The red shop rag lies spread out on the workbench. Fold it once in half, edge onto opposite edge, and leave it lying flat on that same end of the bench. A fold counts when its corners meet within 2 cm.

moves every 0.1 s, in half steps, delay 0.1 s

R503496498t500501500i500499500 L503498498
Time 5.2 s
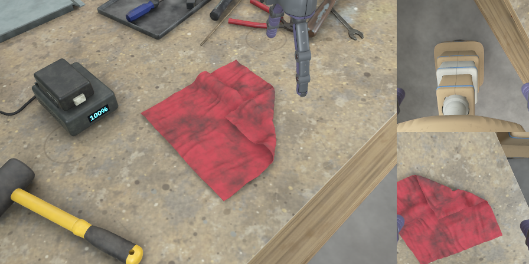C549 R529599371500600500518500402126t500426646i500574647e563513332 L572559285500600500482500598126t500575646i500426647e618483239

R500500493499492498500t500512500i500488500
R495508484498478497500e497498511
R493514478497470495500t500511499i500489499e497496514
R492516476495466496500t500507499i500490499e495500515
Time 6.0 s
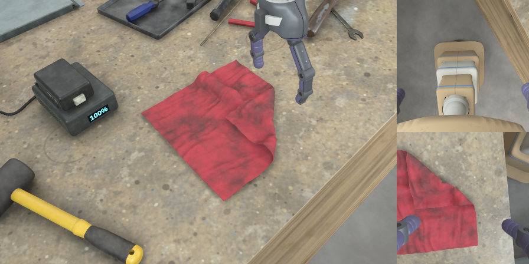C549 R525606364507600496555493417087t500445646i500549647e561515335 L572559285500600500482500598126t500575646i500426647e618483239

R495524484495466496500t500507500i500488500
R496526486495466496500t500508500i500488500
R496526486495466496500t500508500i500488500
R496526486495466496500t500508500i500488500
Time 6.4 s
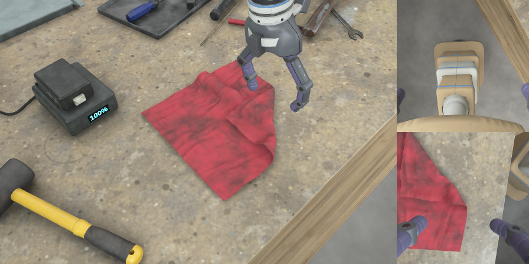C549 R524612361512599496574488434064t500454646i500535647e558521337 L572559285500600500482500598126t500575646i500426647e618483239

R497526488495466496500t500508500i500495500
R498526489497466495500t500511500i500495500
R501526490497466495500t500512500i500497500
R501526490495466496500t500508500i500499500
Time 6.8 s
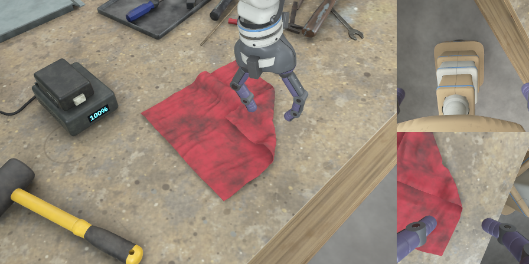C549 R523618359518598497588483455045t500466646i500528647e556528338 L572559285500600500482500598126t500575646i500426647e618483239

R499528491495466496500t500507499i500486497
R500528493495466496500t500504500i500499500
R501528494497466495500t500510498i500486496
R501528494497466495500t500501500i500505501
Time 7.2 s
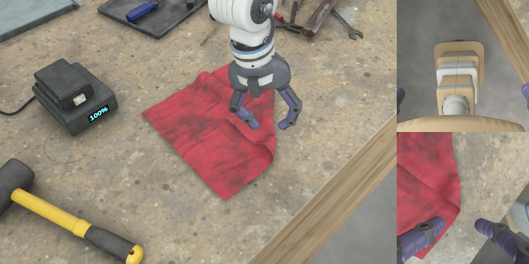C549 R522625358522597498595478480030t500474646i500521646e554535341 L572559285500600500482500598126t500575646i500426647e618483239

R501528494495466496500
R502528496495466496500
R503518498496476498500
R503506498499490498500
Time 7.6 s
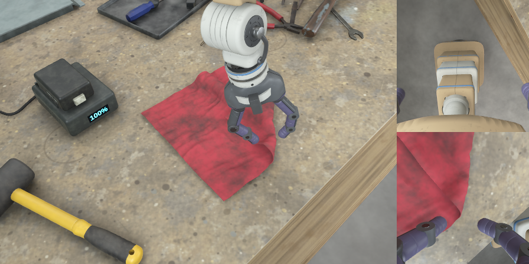C549 R522631358526597501597474503035t500474645i500525646e553541344 L572559285500600500482500598126t500575646i500426647e618483239

R503498498500498500500
hold
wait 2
R506496498
R508494497
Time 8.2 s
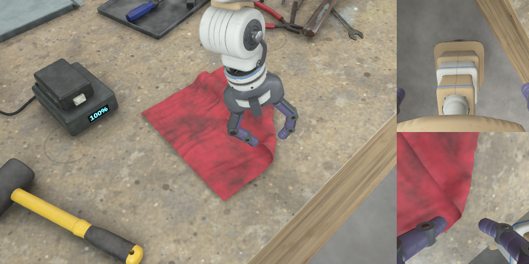C549 R522632358526597501596474504035t500474645i500525646e553541344 L572559285500600500482500598126t500575646i500426647e618483239

R508492497
hold
hold
hold
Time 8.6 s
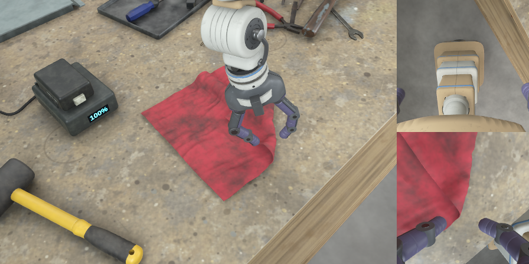C549 R522631357526597501596474504035t500474645i500525646e553541343 L572559285500600500482500598126t500575646i500426647e618483239

R505500497
R507504496
R507506496
R505506497
R505506497
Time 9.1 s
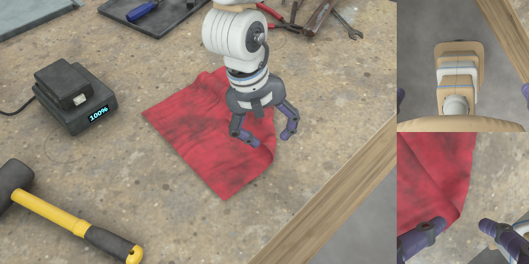C549 R523633357526597501596474504035t500474645i500525646e553542343 L572559285500600500482500598126t500575646i500426647e618483239

R506508498
R505508497
R503506498
R504506500
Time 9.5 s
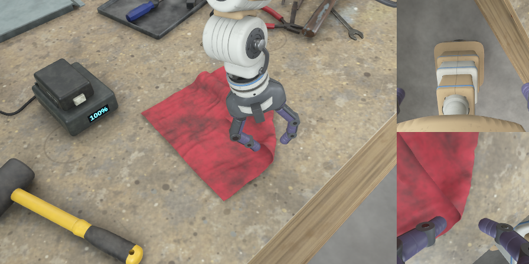C549 R523635357526597501596474504035t500474645i500525646e553544343 L572559285500600500482500598126t500575646i500426647e618483239

R504506500
R503506498
R505506497
R506506498
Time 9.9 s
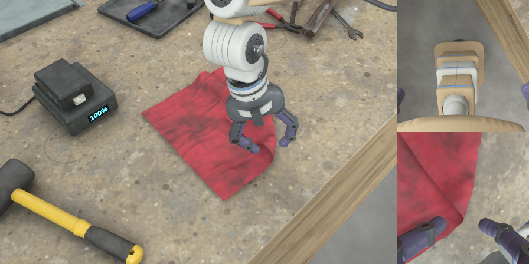C549 R523637357526597501596474504035t500474645i500525646e553545344 L572559285500600500482500598126t500575646i500426647e618483239

R506506498
R503506498
R503508498
R504508500
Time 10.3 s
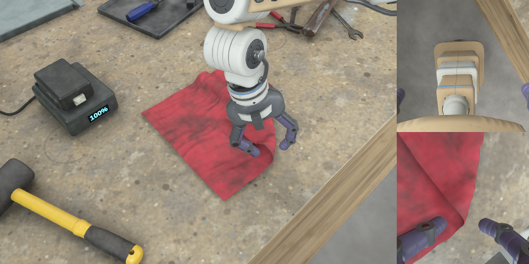C549 R523639357526597501596474504035t500474645i500525646e553547344 L572559285500600500482500598126t500575646i500426647e618483239

R504506500
R505506497
R505506497
R503506498
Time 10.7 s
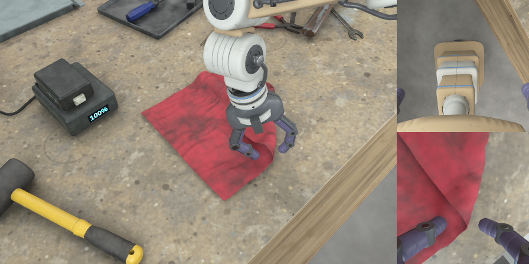C549 R523642357526597501596474504035t500474645i500525646e553548345 L572559285500600500482500598126t500575646i500426647e618483239

R504506500
R506496498t500499501
Rt500498502
Rt500498501
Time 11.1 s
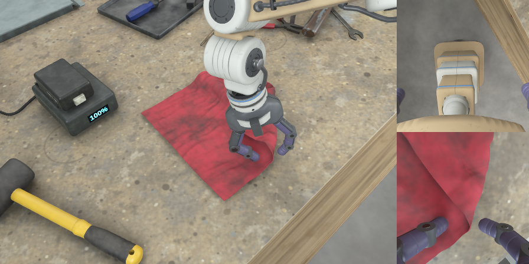C549 R522642357526597501597474504035t500474645i500525646e553549345 L572559285500600500482500598126t500575646i500426647e618483239

Rt500498501
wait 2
R516494507t500498501
R525490513
R528490515t500498500
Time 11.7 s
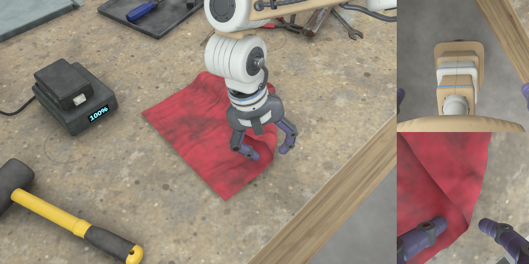C549 R524642358526597501597474504036t500473647i500525646e553547343 L572559285500600500482500598126t500575646i500426647e618483239

R528492518t500500499
R524494520t500501499
R518496524
R508496528
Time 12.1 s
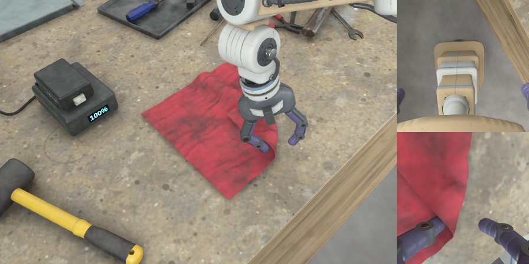C549 R529641362526597501597474504036t500473646i500525646e553547340 L572559285500600500482500598126t500575646i500426647e618483239

R498496527
R493496526501498502500
R488496522
R483496522501500502500
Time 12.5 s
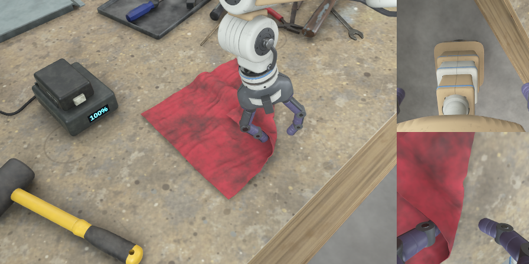C549 R527641369525597501597475505036t500473646i500525646e552547346 L572559285500600500482500598126t500575646i500426647e618483239

R483496522
R484494524
R486494523499500503500
R488496522
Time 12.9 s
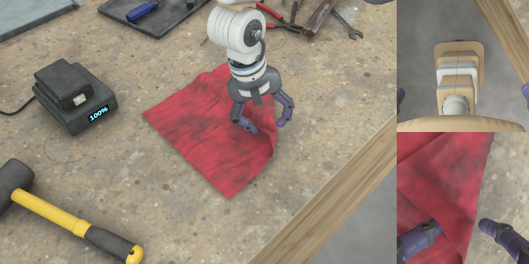C549 R523640374525597501597475505036t500473646i500525646e552549356 L572559285500600500482500598126t500575646i500426647e618483239

R489496524
R490494525502500503500
R490494525500500504500
R492494524
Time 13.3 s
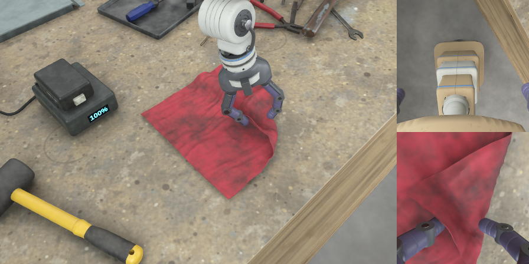C549 R519640379523597502597477505036t500473646i500525646e553551366 L572559285500600500482500598126t500575646i500426647e618483239

R493494526499500503500
R495496527500500504500
R498496520
R501494509
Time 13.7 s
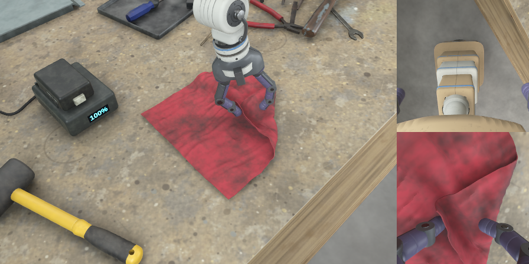C549 R516640385521598501598478505036t500473646i500525646e555553373 L572559285500600500482500598126t500575646i500426647e618483239

hold
hold
hold
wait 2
R510496496
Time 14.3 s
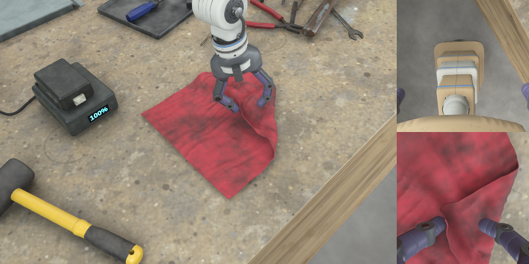C549 R516640386521598501598479505036t500473646i500525646e555553374 L572559285500600500482500598126t500575646i500426647e618483239

hold
hold
hold
R503496498t500501500i500498500
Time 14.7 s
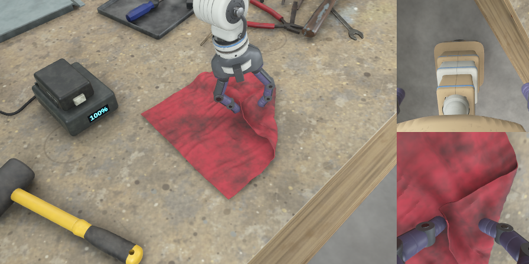C549 R516640386521598501598479505036t500473646i500525646e555553373 L572559285500600500482500598126t500575646i500426647e618483239

R502498496499500503500t500505499i500493498
R502498496t500505500i500496500
R501498497i500496500
R502498499501500502500t500503501i500498501
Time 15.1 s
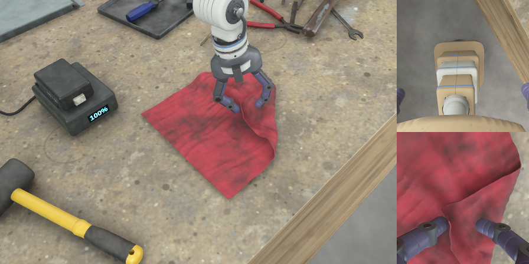C549 R515640386520598501598480505027t500477646i500521646e555553374 L572559285500600500482500598126t500575646i500426647e618483239

R502498499t500504501i500497501
R501498497499500503500t500505500i500496500
R501498497500500504500t500506500i500495500
R502498496500500504500t500506500i500495500
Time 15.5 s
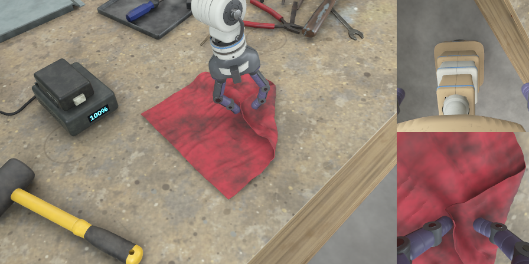C549 R514641386519598501598481505020t500482646i500518647e555554374 L572559285500600500482500598126t500575646i500426647e618483239

R502496496t500505500i500495500
R501496497499500503500t500506500i500495500
R501498497500500504500t500506500i500495500
Rt500506500i500495500
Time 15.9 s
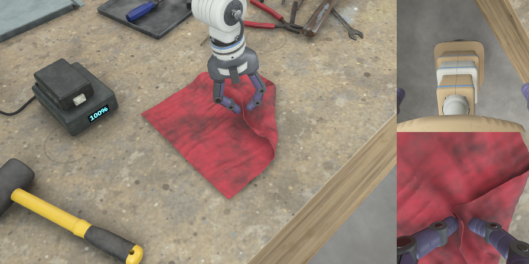C549 R513641386517599501598483505007t500489646i500512647e555554374 L572559285500600500482500598126t500575646i500426647e618483239

Rt500506500i500495500
R506490494499500503500t500506500i500495500
R502482492499500506500t500506500i500494500e494482483
R500470488500500507500t500506499i500493499e488466465
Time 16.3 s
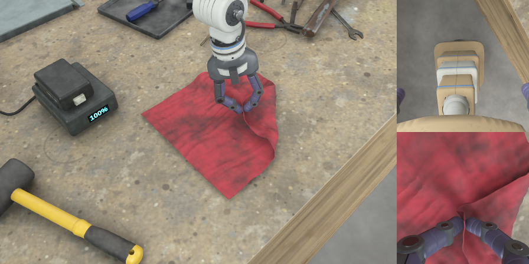C549 R512641386515599501599485505000t500494647i500510648e554552371 L572559285500600500482500598126t500575646i500426647e618483239

R497462488501500509500t500505498i500494498
R495458484500500512500t500511495i500487494
R496460486500500512500t500515493i500481491
R499472491t500516492i500479490
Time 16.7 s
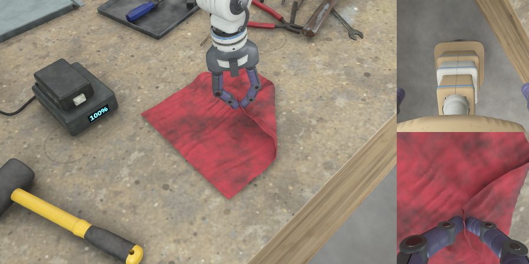C549 R510634383507600500600493505000t500494648i500510648e552543360 L572559285500600500482500598126t500575646i500426647e618483239

hold
hold
hold
hold
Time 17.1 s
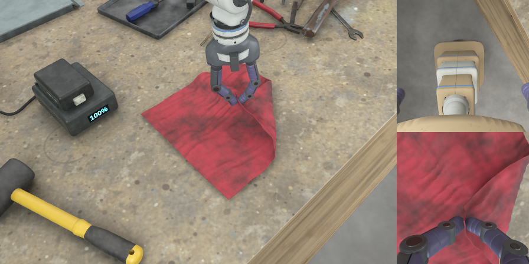C549 R510632383506600501600494505000t500494648i500510648e552543360 L572559285500600500482500598126t500575646i500426647e618483239

hold
R493478485499488506500
R481462474499476510500
R475460468501470509500
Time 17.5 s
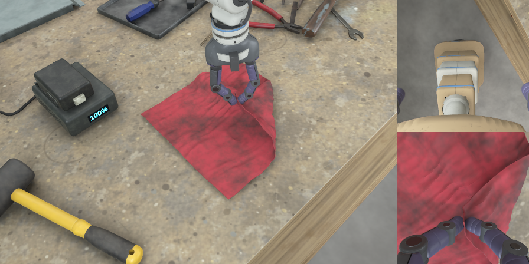C549 R508629381503600500599497510000t500494648i500510648e552540357 L572559285500600500482500598126t500575646i500426647e618483239

R473464468500466507500
R474472469500462504500
R477480472500462504500e503498512
R481484467500464504500
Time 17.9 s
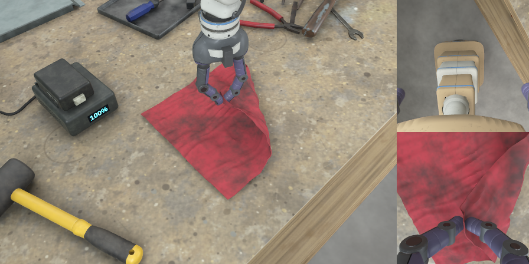C549 R501623375499600501593501536000t500494648i500510648e552539357 L572559285500600500482500598126t500575646i500426647e618483239

R484486463500464504500
R490490461500462504500
R494494461500464504500
R498496459502464503500e500498474
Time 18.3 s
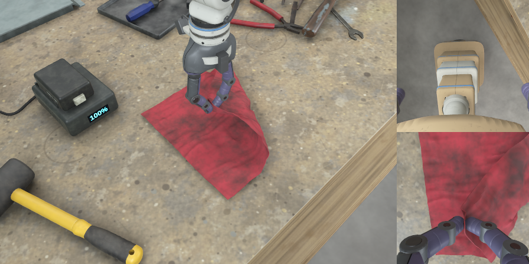C549 R497621367495600500579504561000t500495648i500510648e552539354 L572559285500600500482500598126t500575646i500426647e618483239

R502496458504462502500
R506498461503464501500
R508500464502464499500
R509502466501464497500
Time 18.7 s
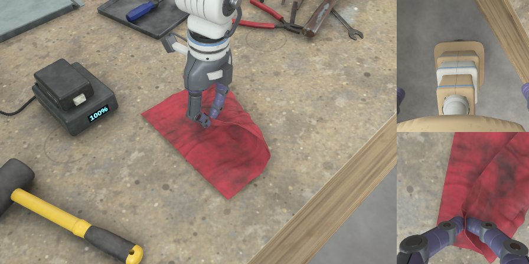C549 R496621359494600501560503580000t500495648i500510648e552539347 L572559285500600500482500598126t500575646i500426647e618483239

R511504465501464497500e500508493
R513506468501462497500e501506490
R513508468501462497500e498506489
R515514472501464497500e501510490
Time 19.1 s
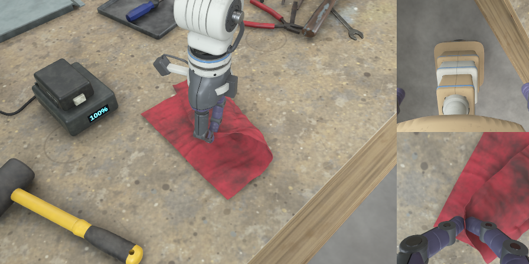C549 R497623352496600500535501594000t500495648i500510648e553540344 L572559285500600500482500598126t500575646i500426647e618483239

R515518472502464499500
R517524475501462502500
R517528475499462503500
R515528479500468504500
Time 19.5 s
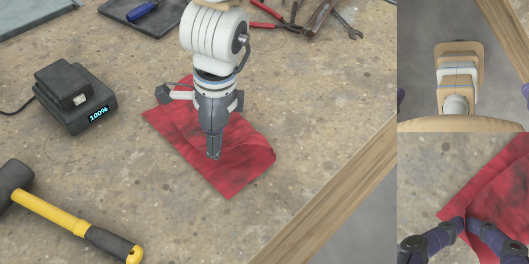C549 R500628346497600500508501600000t500495648i500509648e554543337 L572559285500600500482500598126t500575646i500426647e618483239

R514524484502474506500
R511514491500486504500
R506502494499496503500
hold
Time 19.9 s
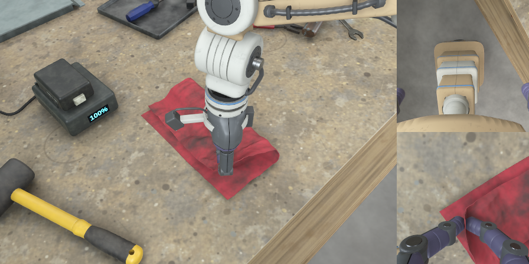C549 R501633344494600499492500600000t500495648i500509648e556545332 L572559285500600500482500598126t500575646i500426647e618483239

hold
R504496500
hold
R504496500
R503496501
hold
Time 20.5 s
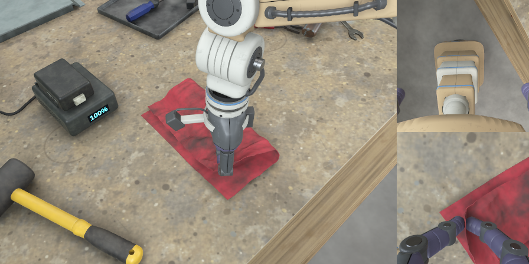C549 R501633344493600499492501600000t500495648i500509648e555545332 L572559285500600500482500598126t500575646i500426647e618483239

hold
hold
R506504487
R507514477
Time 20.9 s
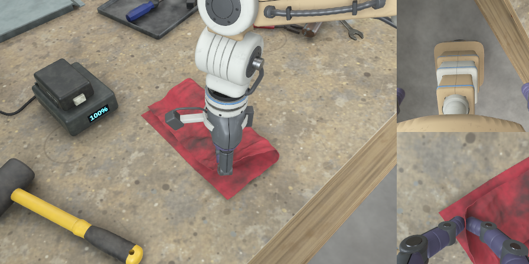C549 R501634343493600499492501600000t500495648i500509648e556546331 L572559285500600500482500598126t500575646i500426647e618483239

R507522477
R505526482
R505526490
R506522494
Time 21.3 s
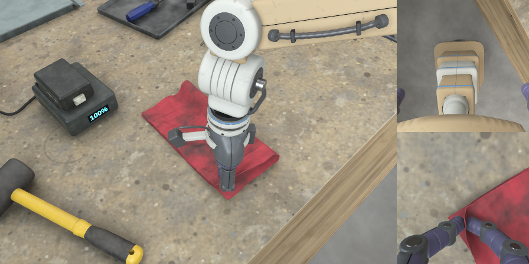C549 R502640339493600499492500600000t500495648i500509648e556550331 L572559285500600500482500598126t500575646i500426647e618483239

R505510497t500507495i500487493
Rt500493498i500502497
Rt500483499i500512499
Rt500482500i500515500
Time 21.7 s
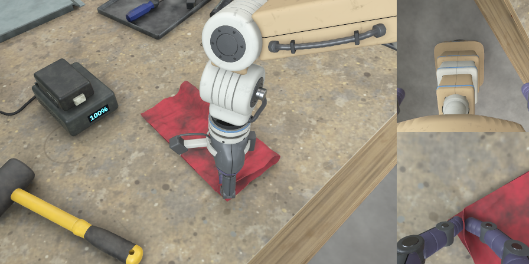C549 R502641339493600499492501600005t500489646i500511646e556551331 L572559285500600500482500598126t500575646i500426647e618483239

Rt500486500
R504498500t500495500i500506500
hold
hold
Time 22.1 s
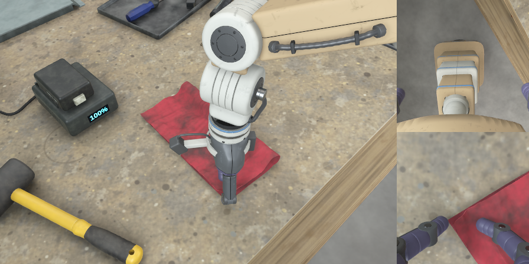C549 R502642339493600499492501600030t500476646i500523647e556551331 L572559285500600500482500598126t500575646i500426647e618483239

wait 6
Re498486508
Re496474509
Re495474510
Re497478511
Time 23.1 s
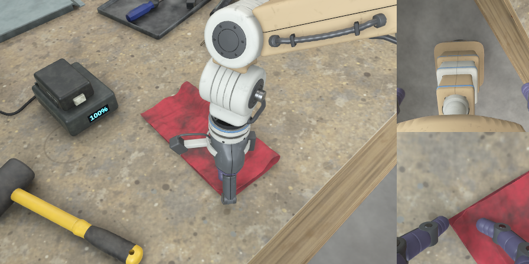C549 R502642339493600499492501600030t500476646i500523647e556546331 L572559285500600500482500598126t500575646i500426647e618483239

Re496480512
R509482499t500488500i500512500
R516458499t500477500i500524500
R531436500t500471500i500530500
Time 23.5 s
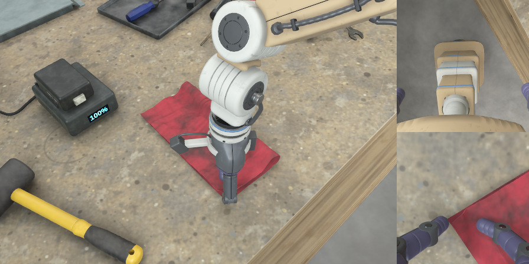C549 R503640339493600499492501600040t500471646i500528647e556540330 L572559285500600500482500598126t500575646i500426647e618483239

R549424502
R547434503
R527466502
hold
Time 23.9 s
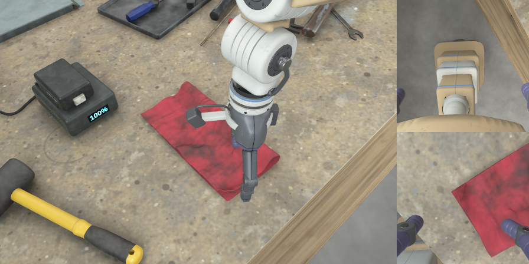C549 R510626340492600499492501600091t500446646i500553647e561530322 L572558285500600500482500598126t500575646i500426647e618483239

hold
hold
hold
hold
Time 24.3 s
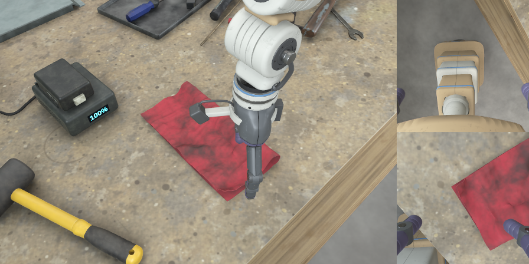C549 R510626340493600499492501600092t500446646i500554647e561530323 L572559285500600500482500598126t500575646i500426647e618483239

R498498494t500513500i500488500
R492502491
R490504492i500488500
R487504491i500488500
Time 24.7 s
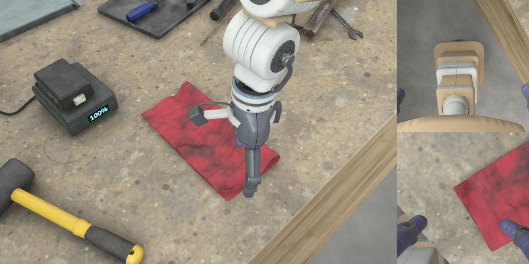C549 R509627339493600499492500600072t500456646i500545647e560531324 L572559285500600500482500598126t500575646i500426647e618483239

R490506492t500502500i500488500
R493508493t500503500i500488500
R495508492t500509500i500488500
R493508493t500512500i500495500
